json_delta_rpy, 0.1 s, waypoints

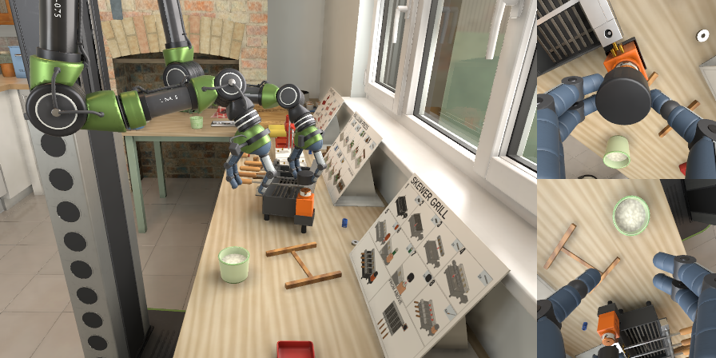R 362 -123 1000, -8 3 -100, -94 34 8, 51, tips 0 -35 145, 12 34 146, -12 34 146. L 510 97 940, 0 0 -100, 79 -61 0, 41, tips 0 28 144, 12 -30 146, -12 -31 146. Base. Camera 466 -954 1371, -6 92 -39, 100 7 1

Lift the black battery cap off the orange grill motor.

{"right": {"position": {"x": 0.5, "y": 0.7, "z": 0.3}, "thumb": {"thumb_x": 0.0, "thumb_y": -0.3, "thumb_z": 0.0}, "index": {"index_x": 0.0, "index_y": 0.5, "index_z": 0.4}, "middle": {"middle_x": 0.0, "middle_y": 0.5, "middle_z": 0.4}}, "left": {"position": {"x": 0.0, "y": 0.1, "z": 1.4}, "rotation": {"roll": 0.1, "pitch": 0.2, "yaw": -0.7}, "grip": 0.21, "thumb": {"thumb_x": 0.0, "thumb_y": -24.9, "thumb_z": -9.4}, "index": {"index_x": 0.0, "index_y": 22.6, "index_z": -6.8}, "middle": {"middle_x": 0.0, "middle_y": 22.6, "middle_z": -6.8}}, "base": {"forward": 0.1, "left": -0.2, "turn_left": 0.0}}
